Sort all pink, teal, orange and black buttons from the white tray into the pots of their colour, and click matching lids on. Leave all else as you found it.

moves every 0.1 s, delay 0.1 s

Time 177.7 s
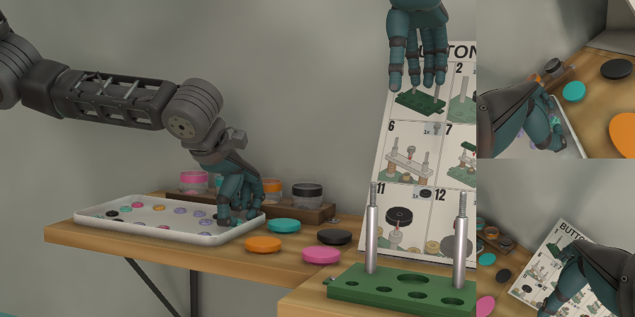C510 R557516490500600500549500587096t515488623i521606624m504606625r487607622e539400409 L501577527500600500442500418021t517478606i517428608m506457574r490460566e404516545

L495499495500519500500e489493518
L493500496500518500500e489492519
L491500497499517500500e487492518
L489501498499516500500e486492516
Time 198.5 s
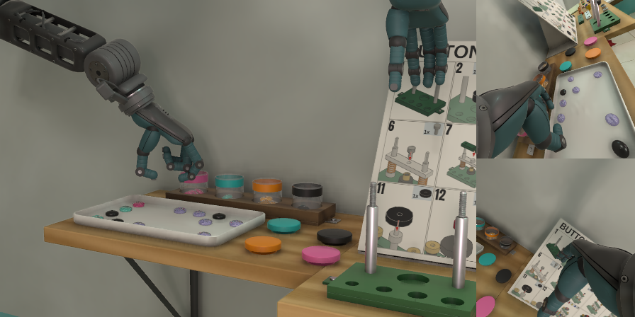C510 R557516490500600500549500587096t515488623i521606624m504606625r487607622e539400409 L467564549492600501400492499020t517478606i517428608m506456574r490460566e371481582

L452511495499496504500
L458515496499496504500
L472518497
L487517498499499501500
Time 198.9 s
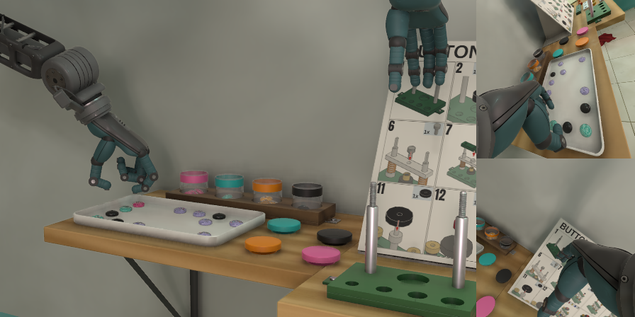C510 R557516490500600500549500587096t515488623i521606624m504606625r487607622e539400409 L448569547487599499401487493020t517478606i517428608m506456574r490460566e355481578

L496512500
hold
hold
hold
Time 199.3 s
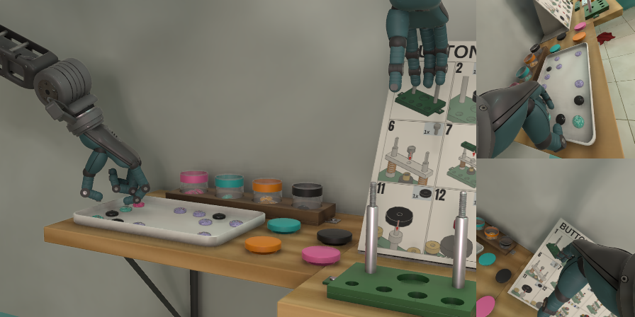C510 R557516490500600500549500587096t515488623i521606624m504606625r487607622e539400409 L446573547487599498401487492020t517478606i517428608m506456574r490460566e352483577

hold
L504508499e508503501
L508516499
L511514499
L511506500500500499500
